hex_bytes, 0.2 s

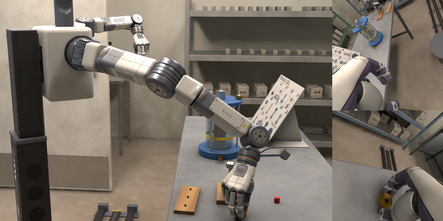R 219 560 1107, 0 100 0, -58 0 -82, 22, tips 15 27 124, 24 64 125, 6 64 125, -10 40 63, -21 39 57. L -148 244 2276, 0 100 0, -37 0 93, 39, tips 15 -20 125, 23 -73 125, 7 -74 125, -10 -40 66, -21 -39 59. Base. Camera 577, 0 23 97, 100 0 0

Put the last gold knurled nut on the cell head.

8008007C88008007E3EC88008008008027F27FB8017D98018017FF7EA8008017EC80080080080080080098B800800800800800800800800800800800800800800800800800800
